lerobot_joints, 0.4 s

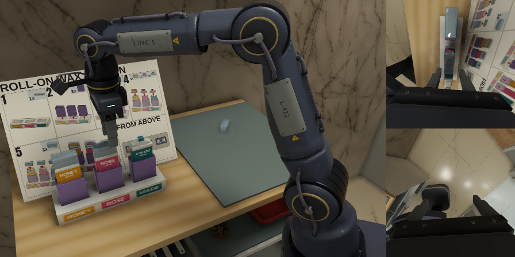R joints -6 11 -4 78 -19 92 2, 434 -295 257, 0 0 -100, 0 -100 0, 110. L joints 78 8 -15 72 3 81 42, 57 667 180, 0 0 -100, 72 69 0, 44. Torso joints 462. Base. Camera -472 318 595, 81 23 -54, 29 -96 3
{"right_j1.pos": -6.4, "right_j2.pos": 10.6, "right_j3.pos": -3.6, "right_j4.pos": 78.1, "right_j5.pos": -19.4, "right_j6.pos": 92.3, "right_j7.pos": 2.3, "right_grip.pos": 100, "left_j1.pos": 77.6, "left_j2.pos": 7.7, "left_j3.pos": -15.2, "left_j4.pos": 71.5, "left_j5.pos": 2.7, "left_j6.pos": 80.9, "left_j7.pos": 41.5, "left_grip.pos": 40, "t1.pos": 462.2, "forward.pos": 0.0, "left.pos": 0.0, "turn_left.pos": 0.0}

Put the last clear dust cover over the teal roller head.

{"right_j1.pos": -6.4, "right_j2.pos": 10.6, "right_j3.pos": -3.6, "right_j4.pos": 78.1, "right_j5.pos": -19.4, "right_j6.pos": 92.3, "right_j7.pos": 2.3, "right_grip.pos": 100, "left_j1.pos": 69.8, "left_j2.pos": 2.6, "left_j3.pos": -10.3, "left_j4.pos": 77.1, "left_j5.pos": -3.3, "left_j6.pos": 80.4, "left_j7.pos": 39.2, "left_grip.pos": 40, "t1.pos": 462.2, "forward.pos": 0.0, "left.pos": 0.1, "turn_left.pos": 0.0}
